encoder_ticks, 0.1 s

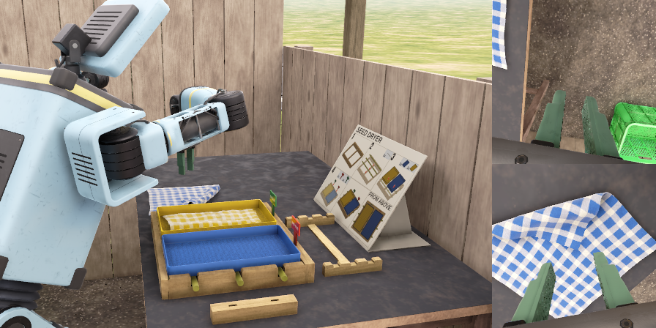R joints 129 9 -99 84 -80 84 -31, 516 8 122, 1 -1 -100, -97 -25 -1, 42. L joints 135 65 -90 130 -75 97 115, 383 278 195, 0 0 -100, -77 64 0, 20. Torso joints 379. Base. Camera -605 -1144 600, 75 60 -28, 63 -78 1
3514,2153,917,3005,1136,2999,1699,42,3589,2791,1030,3524,1195,3154,3360,20,379,0,0,2048

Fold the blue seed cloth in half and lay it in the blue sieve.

3515,2157,917,3011,1135,2998,1702,42,3590,2789,1030,3526,1197,3155,3364,20,379,6,4,2068
